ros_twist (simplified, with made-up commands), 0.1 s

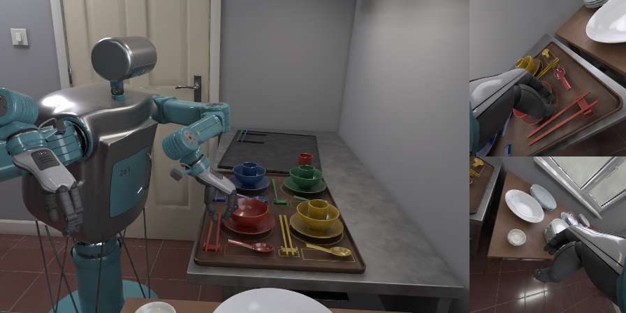R 331 -467 202, 0 0 -100, 94 -34 0, 48, tips 15 15 124, 21 78 126, 4 78 125. L 518 -129 74, 0 -2 -100, -94 -34 0, 7, tips 15 -35 125, 21 -56 125, 4 -58 125. Base. Camera 806 -939 553, -28 90 -34, 95 31 3

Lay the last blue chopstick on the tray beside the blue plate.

right_twist: {linear: {x: 0.000, y: 0.000, z: 0.000}, angular: {x: 0.00, y: 0.00, z: 0.00}}
right_gripper: {position: 0.048}
right_thumb: {thumb_x: 0.000, thumb_y: 0.000, thumb_z: 0.000}
right_index: {index_x: 0.000, index_y: 0.000, index_z: 0.000}
right_middle: {middle_x: 0.000, middle_y: 0.000, middle_z: 0.000}
left_twist: {linear: {x: 0.000, y: 0.167, z: 0.143}, angular: {x: 0.03, y: 0.00, z: -0.15}}
left_gripper: {position: 0.014}
left_thumb: {thumb_x: 0.000, thumb_y: 0.000, thumb_z: 0.000}
left_index: {index_x: 0.000, index_y: 0.000, index_z: 0.000}
left_middle: {middle_x: 0.000, middle_y: 0.000, middle_z: 0.000}
cmd_vel: {linear: {x: 0.000, y: 0.000}, angular: {z: 0.00}}
